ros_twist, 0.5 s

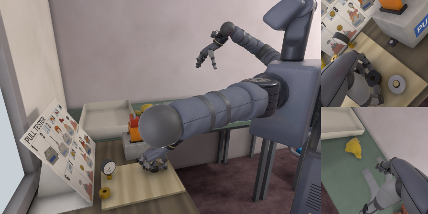R 500 -169 366, 0 0 -100, 100 0 0, 96, tips 15 -12 123, 21 106 124, 4 106 125, -13 107 122, -28 104 102. L 373 366 8, 0 0 -100, -70 -72 0, 20, tips 16 -22 106, 17 -70 107, 6 -44 72, -10 -40 64, -21 -39 58. Base. Camera -125 812 505, 68 -66 -32, -70 -71 -1

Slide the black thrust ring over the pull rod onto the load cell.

right_twist: {linear: {x: 0.000, y: 0.000, z: 0.000}, angular: {x: 0.00, y: 0.00, z: 0.00}}
right_gripper: {position: 0.096}
right_thumb: {thumb_x: 0.000, thumb_y: 0.000, thumb_z: 0.000}
right_index: {index_x: 0.000, index_y: 0.000, index_z: 0.000}
right_middle: {middle_x: 0.000, middle_y: 0.000, middle_z: 0.000}
right_ring: {ring_x: 0.000, ring_y: 0.000, ring_z: 0.000}
right_little: {little_x: 0.000, little_y: 0.000, little_z: 0.000}
left_twist: {linear: {x: 0.000, y: 0.000, z: 0.001}, angular: {x: 0.00, y: 0.00, z: 0.00}}
left_gripper: {position: 0.004}
left_thumb: {thumb_x: 0.001, thumb_y: -0.005, thumb_z: -0.001}
left_index: {index_x: 0.001, index_y: 0.006, index_z: 0.000}
left_middle: {middle_x: 0.000, middle_y: 0.000, middle_z: -0.009}
left_ring: {ring_x: 0.000, ring_y: 0.000, ring_z: -0.008}
left_little: {little_x: 0.001, little_y: -0.002, little_z: -0.005}
cmd_vel: {linear: {x: 0.000, y: 0.000}, angular: {z: 0.000}}
